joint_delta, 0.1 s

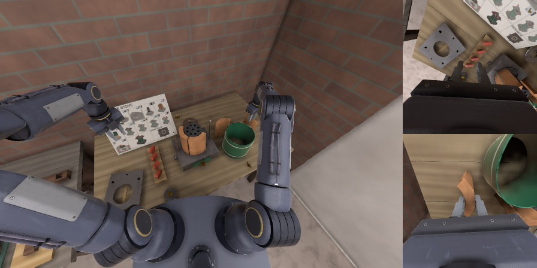R joints 2 61 -31 48 9 69 133, 631 -368 950, 0 0 -100, -46 89 0, 25. L joints 21 13 12 96 -24 70 51, 426 344 1106, 0 0 -100, 78 -63 0, 32. Torso joints 587. Base. Camera 46 -5 1593, 60 -4 -80, -6 -100 0

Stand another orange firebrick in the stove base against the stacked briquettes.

R500500500500500501502475 B500500500
